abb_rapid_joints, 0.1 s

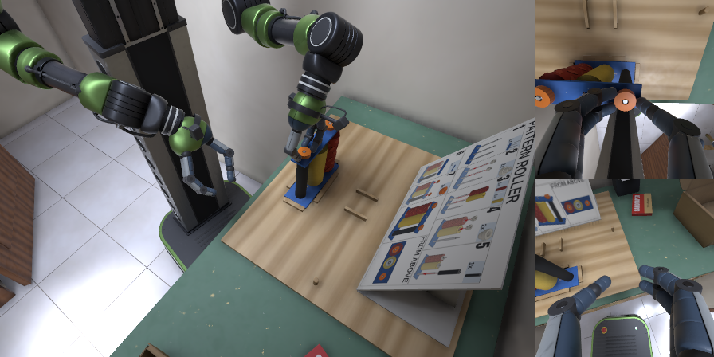R joints -23 -39 121 41 -35 72, 357 -101 170, 71 0 -70, 0 -100 0, 38, tips 0 -28 146, 12 27 147, -12 27 146. L joints -11 -5 111 37 -92 115, 426 87 186, -1 1 -100, 13 -99 -1, 26, tips 0 24 144, 12 -19 146, -12 -19 146. Torso joints 834. Base. Camera 737 -282 687, -48 40 -78, 67 74 -4
T_ROB_R: MoveAbsJ [-22.9,-39.0,121.3,41.1,-35.1,71.6], vmax, fine, tool0;
T_ROB_R: g_MoveTo 37.8;
T_ROB_R: Set_thumb [0.0,-27.7,145.7];
T_ROB_R: Set_index [11.5,27.4,146.6];
T_ROB_R: Set_middle [-11.5,27.0,146.5];
T_ROB_L: MoveAbsJ [-10.9,-5.0,111.5,37.3,-91.8,114.6], vmax, fine, tool0;
T_ROB_L: g_MoveTo 25.6;
T_ROB_L: Set_thumb [0.0,23.8,144.1];
T_ROB_L: Set_index [11.5,-19.1,145.9];
T_ROB_L: Set_middle [-11.5,-18.7,146.0];
Set_torso [834.0];
Set_base [0.0,0.0,0.0];

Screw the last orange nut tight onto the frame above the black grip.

T_ROB_R: MoveAbsJ [-22.9,-39.0,121.2,41.2,-35.2,71.5], vmax, fine, tool0;
T_ROB_R: g_MoveTo 37.7;
T_ROB_R: Set_thumb [0.0,-27.7,145.8];
T_ROB_R: Set_index [11.5,27.3,146.5];
T_ROB_L: MoveAbsJ [-14.6,-9.8,116.1,23.7,-74.0,143.0], vmax, fine, tool0;
T_ROB_L: g_MoveTo 26.3;
T_ROB_L: Set_thumb [0.0,24.1,143.6];
T_ROB_L: Set_index [11.5,-18.1,145.7];
T_ROB_L: Set_middle [-11.5,-18.0,145.8];
Set_base [0.0,0.1,0.0];
